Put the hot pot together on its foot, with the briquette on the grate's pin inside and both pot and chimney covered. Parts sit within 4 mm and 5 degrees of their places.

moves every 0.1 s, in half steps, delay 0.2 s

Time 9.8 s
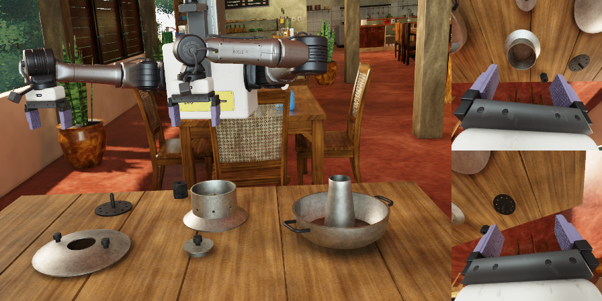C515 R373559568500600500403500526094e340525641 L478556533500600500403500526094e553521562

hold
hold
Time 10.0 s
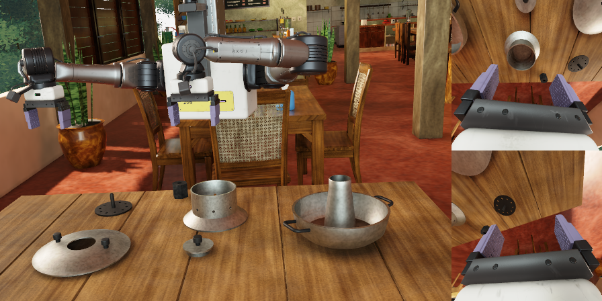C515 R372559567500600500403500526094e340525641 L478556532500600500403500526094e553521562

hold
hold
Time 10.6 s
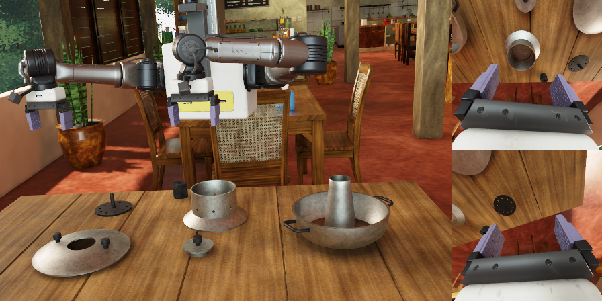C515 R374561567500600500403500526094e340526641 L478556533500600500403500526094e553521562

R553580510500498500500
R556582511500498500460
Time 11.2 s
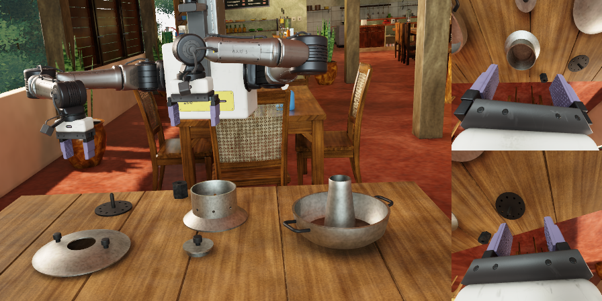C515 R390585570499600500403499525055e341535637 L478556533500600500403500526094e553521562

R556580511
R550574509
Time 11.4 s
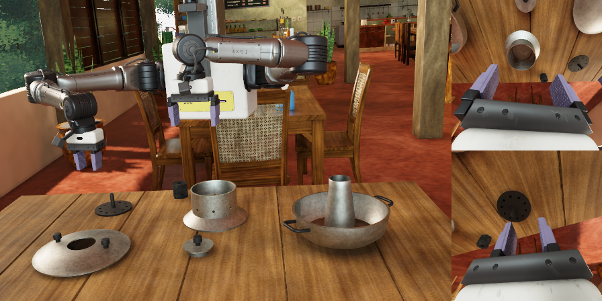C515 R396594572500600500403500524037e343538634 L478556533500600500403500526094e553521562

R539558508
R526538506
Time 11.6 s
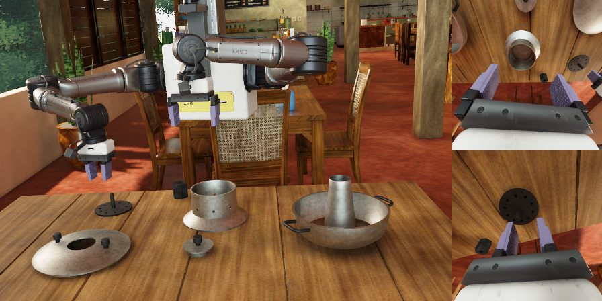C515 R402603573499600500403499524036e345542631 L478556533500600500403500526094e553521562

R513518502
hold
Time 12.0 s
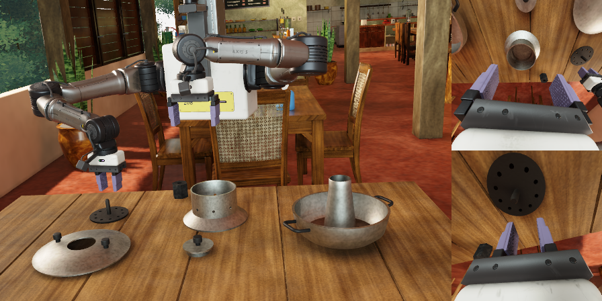C515 R407610574500600500403500524036e347547628 L478556533500600500403500526094e553521562

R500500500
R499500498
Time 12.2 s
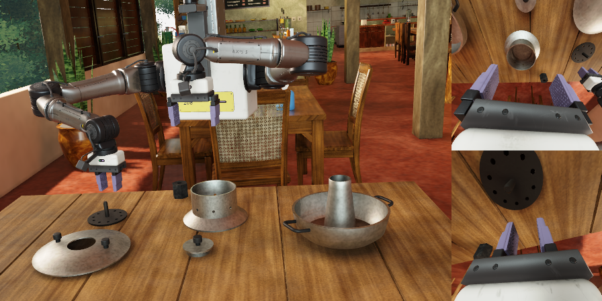C515 R407610574500600500403500524036e348547628 L478556533500600500403500526094e553521562

R499492485
R499486469
R501490447
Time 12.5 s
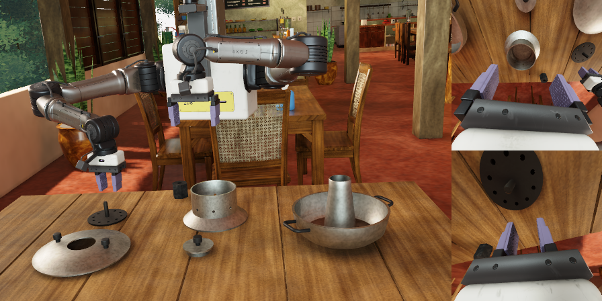C515 R406610573500600500403500524036e347547628 L478556533500600500403500526094e553521562

R499500432
R499510439e529500466
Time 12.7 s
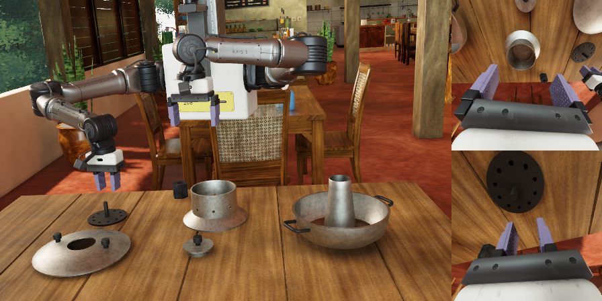C515 R406608569500600500403500524036e349547626 L478556533500600500403500526094e553521562

R500512459500498500500
R500508479
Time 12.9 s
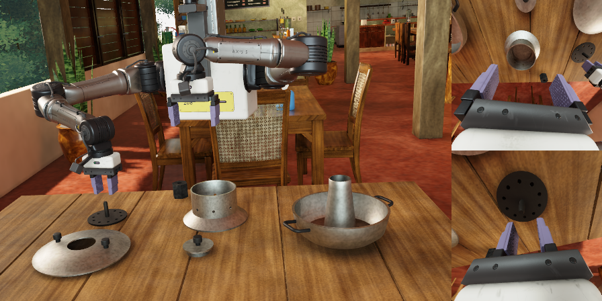C515 R406609561500600500403500524036e352547622 L478556532500600500403500526094e553521562

hold
hold
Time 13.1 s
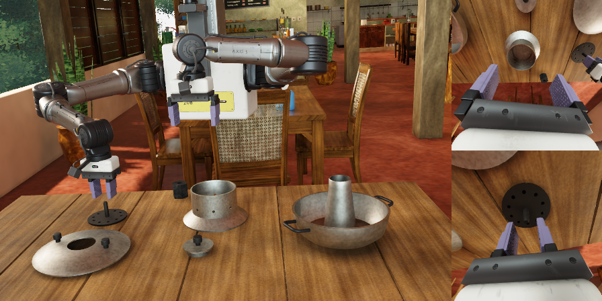C515 R406610558500600500403500523036e355547619 L478556532500600500403500526094e553521562

hold
R499510498
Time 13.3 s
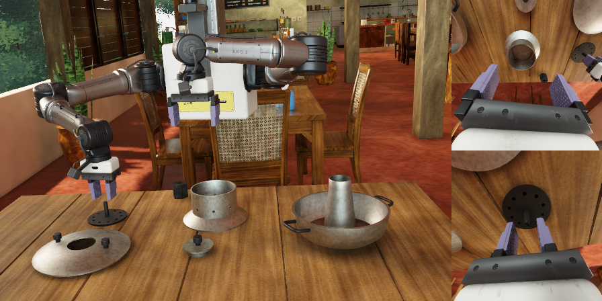C515 R406610558500600500403500523036e355547619 L478556533500600500403500526094e553521562

R499524498
R500538500
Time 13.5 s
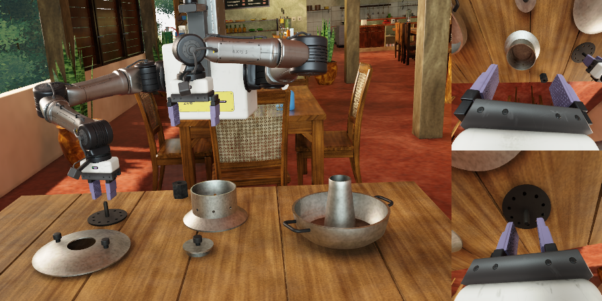C515 R406610558500600500403500523036e355547619 L478556533500600500403500526094e553521562

R501546502499502498464
R501540502
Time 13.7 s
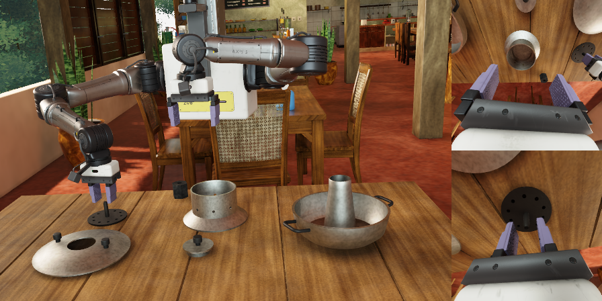C515 R406613557500600500403500523036e355548619 L478556533500600500403500526094e553521562

R500528500500500500500
R502514499
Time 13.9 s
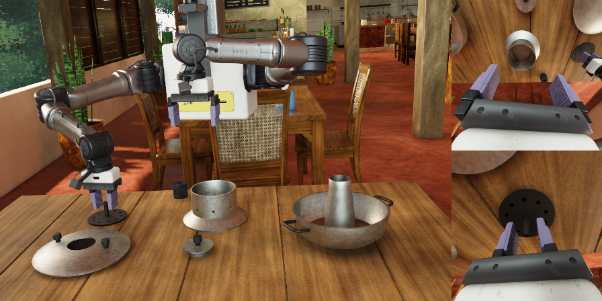C515 R406619558500600500403500523036e356551619 L478556533500600500403500526094e553521562

hold
hold
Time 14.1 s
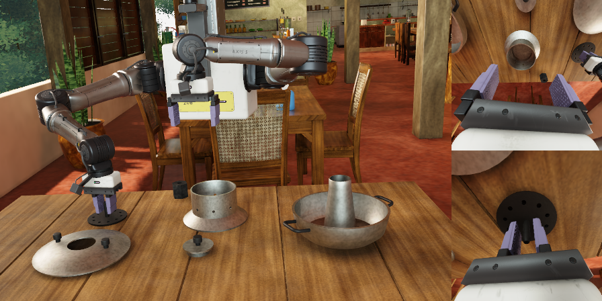C515 R406621558500600500403500523021e356553618 L478556533500600500403500526094e553521562

R498500501
hold
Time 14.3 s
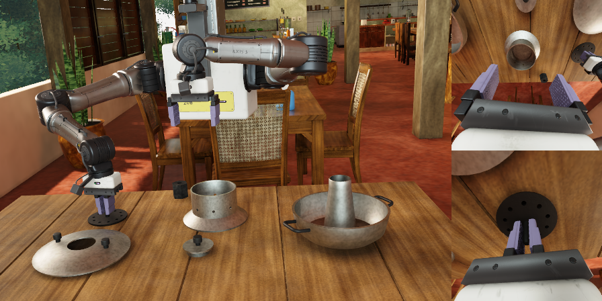C515 R407621557500600500403500523012e356553618 L478556533500600500403500526094e553521562

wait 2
R500480500 L519500494500500500486
R506456499 L542500484
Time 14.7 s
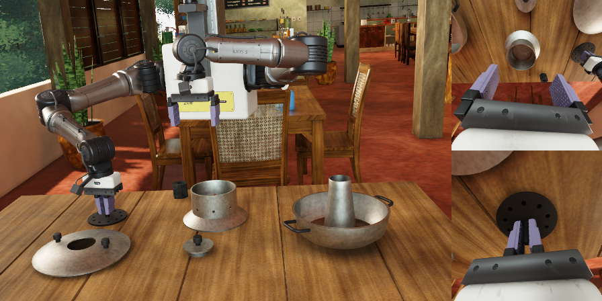C515 R406621558500600500403500523012e356553618 L478556533500600500403500526094e553521562

R525432496e507462487 L568500474
R546418493 L589500467
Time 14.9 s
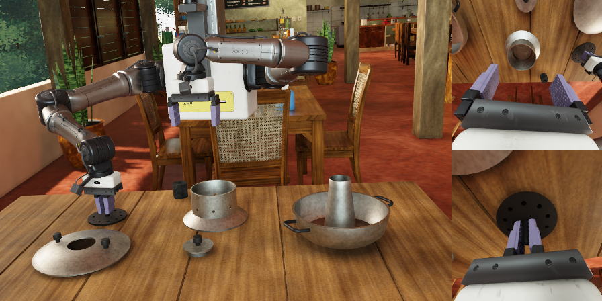C515 R406620558500600500403500523012e356553619 L479556532500600500403500526094e554521563

R569418490 L602500462
R585430488 L604500461e567508523
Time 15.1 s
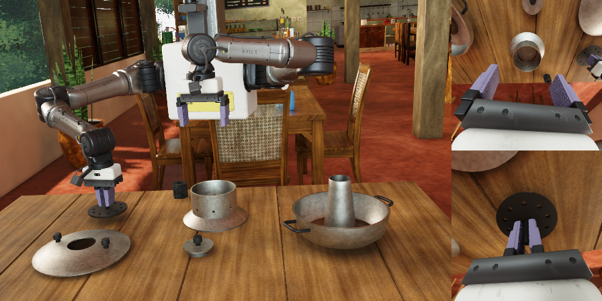C515 R408613557500600500403500523012e356549618 L486556530500600500403500526094e559522564

R594442488 L605500463e561500524
R598452488 L604498461
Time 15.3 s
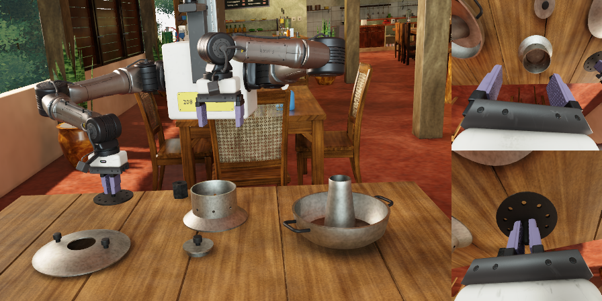C515 R415604556500600500403500523012e359545614 L497556526500600500403500526080e567523566

R604462487 L603500462
R606470486 L597500465
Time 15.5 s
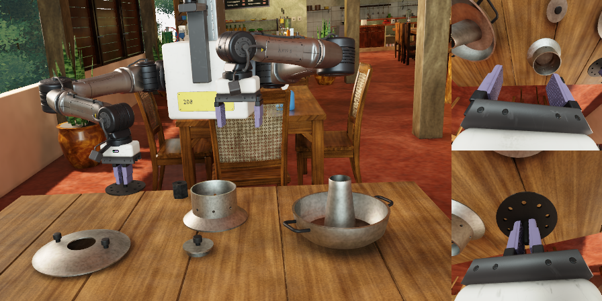C515 R425597555500600500403500523012e365542609 L508556521500600500403500526080e574523568

R609478486e583484455 L578500471
R609482486e588488457 L553500480
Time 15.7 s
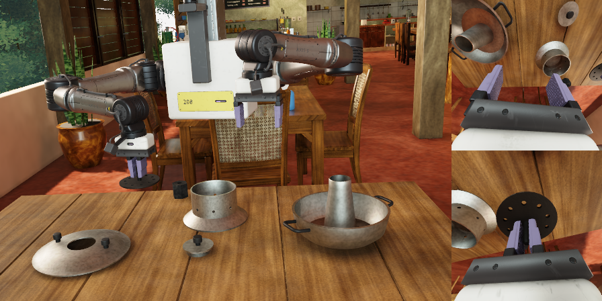C515 R437593554500600500403500523012e373540604 L520556517500600500403499526080e580524571

R609488486e594492463 L525500491
R609496486 Le500498500
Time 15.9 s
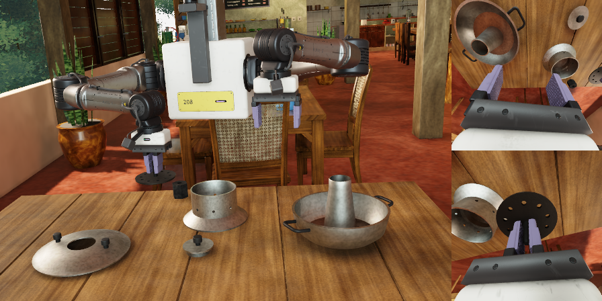C515 R449591552500600500403500523012e382539599 L529556514500600500403500526080e583525573

R607504487
R602504487 L497496499
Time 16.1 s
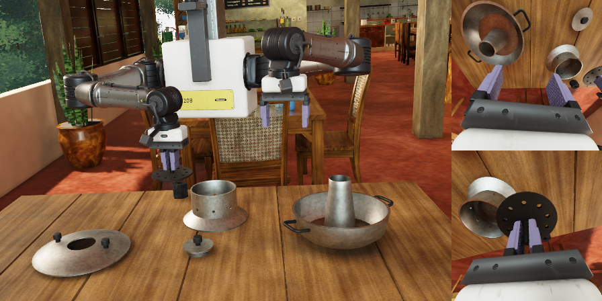C515 R460589551500600500403500523012e392538595 L532556513500600500403500526080e585525574

R581512490
R553510494
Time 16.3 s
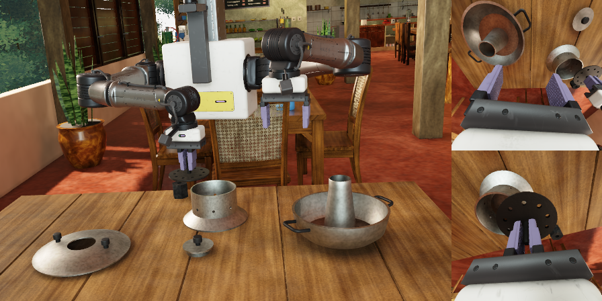C515 R472589549500600500403500523012e402538592 L532556513500600500403500526080e585525574

R523506497
hold
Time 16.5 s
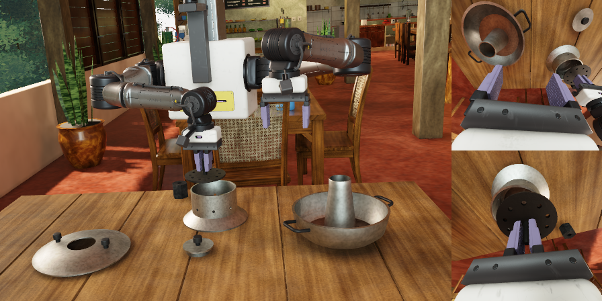C515 R482591548500600500403500523012e412539590 L532556513500600500403500526080e584525574

hold
R500500500
